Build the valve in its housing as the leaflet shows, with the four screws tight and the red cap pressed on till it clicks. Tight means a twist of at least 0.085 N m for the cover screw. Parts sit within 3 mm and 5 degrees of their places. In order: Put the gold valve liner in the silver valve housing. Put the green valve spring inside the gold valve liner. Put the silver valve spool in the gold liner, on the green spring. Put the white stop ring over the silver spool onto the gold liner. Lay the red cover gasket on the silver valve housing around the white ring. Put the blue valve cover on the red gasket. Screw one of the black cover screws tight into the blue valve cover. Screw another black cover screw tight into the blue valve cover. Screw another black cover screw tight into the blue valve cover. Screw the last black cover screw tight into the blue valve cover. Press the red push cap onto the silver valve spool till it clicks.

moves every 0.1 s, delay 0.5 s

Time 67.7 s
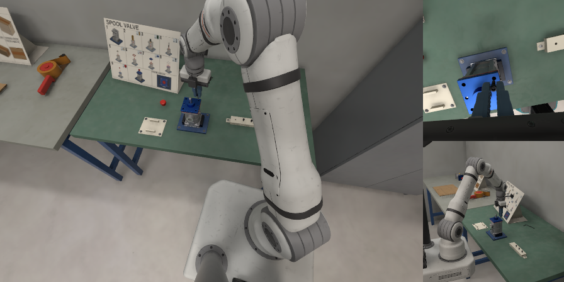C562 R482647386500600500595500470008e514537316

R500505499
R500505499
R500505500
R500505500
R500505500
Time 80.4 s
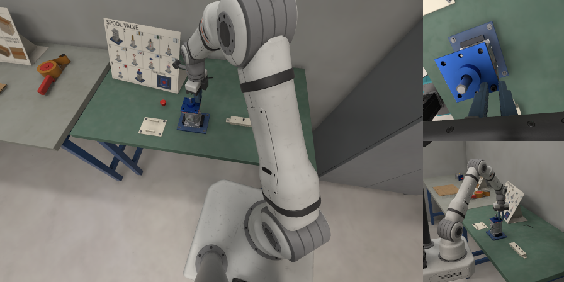C562 R482654386500600500519500598015e513539319

R500500499499441500500
R500499500500440500500
R500500500500440500500
R500500500500441500500
R500500500499441500500
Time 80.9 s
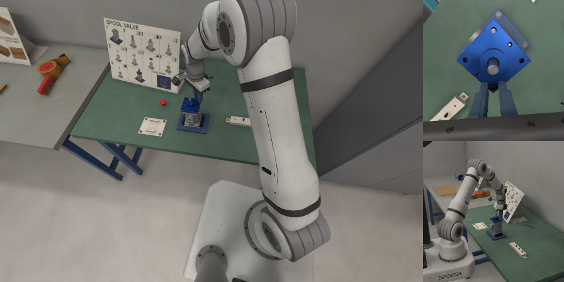C562 R482654386500600501420500560015e513539319

R500500500499441500500
R500500500500441500500
R500499500500440501500
R500499500500440501500
R500500500500441500500
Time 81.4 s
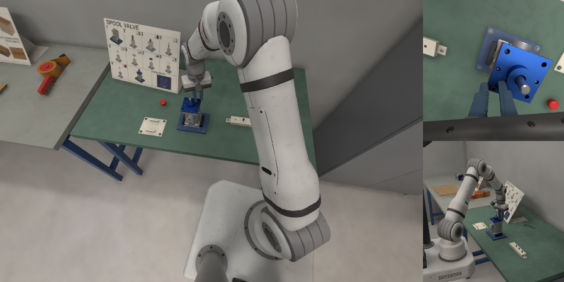C562 R482654386500600501411500455015e513539319

R500500500500441500500
R500500500500440500500
R500500500500440500500
R500500499500441500500
R500499499500441500500
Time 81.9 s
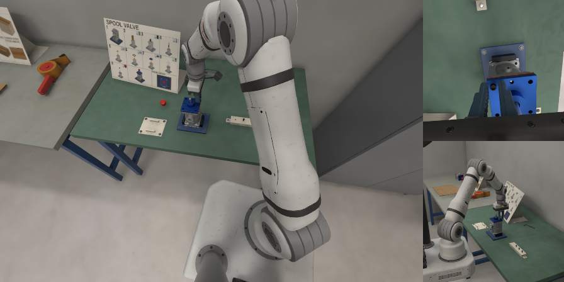C562 R482654386499600500502500400015e513539319

R500499500500441500500
R500500500499445500500
R500500500499465500500
R500500500500487500500
hold
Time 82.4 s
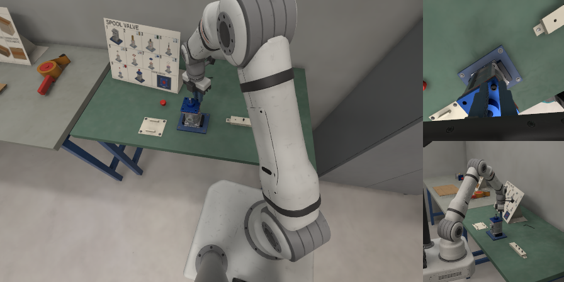C562 R482654386500600500591500457015e513539319

hold
R500500500500505500485
R500500500500512500500
R500500500500527500500
R500500500500543500500
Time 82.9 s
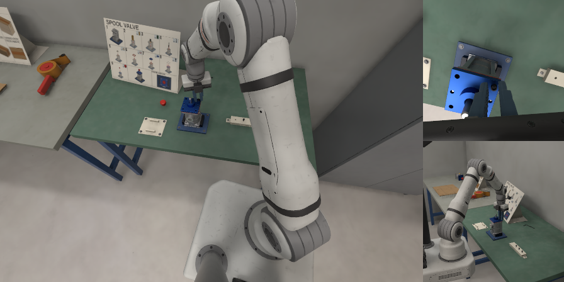C562 R482654386500600500598500521015e513539319

R499500500501553500500
R499500500501557500500
R499500500500559500500
R500500500500560500500
R500500500500560500500
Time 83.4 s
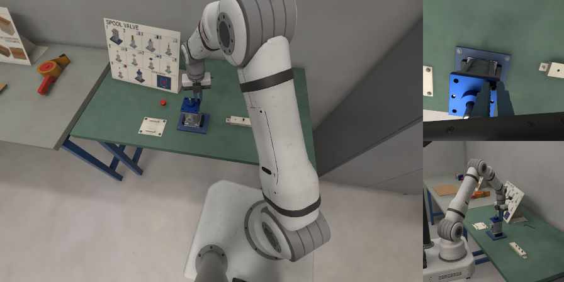C562 R482654386500600500600500491008e513540319

R500500500500560500500
R500500500500560500500
R500500500500559499500
R500500499500559499500
R500500499501560500500
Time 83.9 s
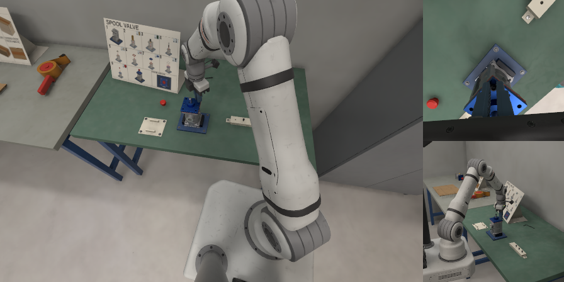C562 R483654386500600500539500408008e513539319

R500500499501560500500
R500500499500559500500
R500500499499559500500
R500500499500560500500
R499500499500560500500
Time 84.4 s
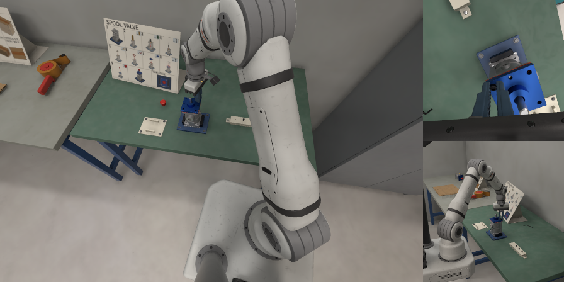C562 R483655386500600500434500425008e513539319

R499500499500559500500
R499500499500559500500
R499500499500560500500
R499500499500560500500
R499500499500559500500
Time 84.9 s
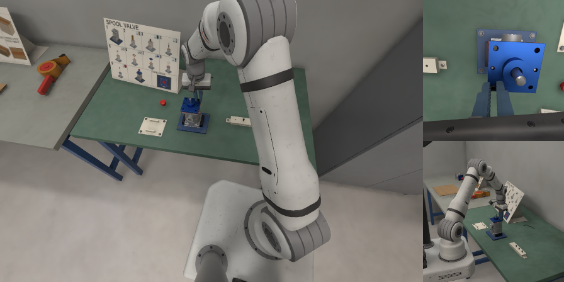C562 R483655386500600501404500527008e513539319

R499500499500559500500
R499500499500560500500
R499500500500560500500
R499500500500556500500
R499500500500535500500
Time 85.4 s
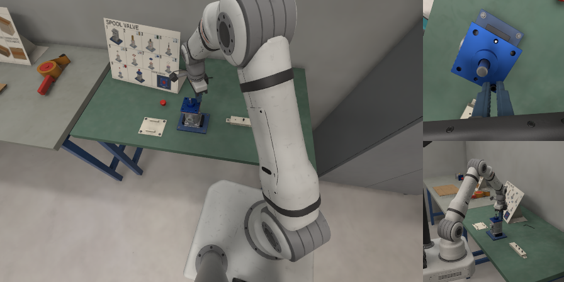C562 R483655386500600500482500598008e513540319

hold
hold
R499499500501500500500
hold
hold
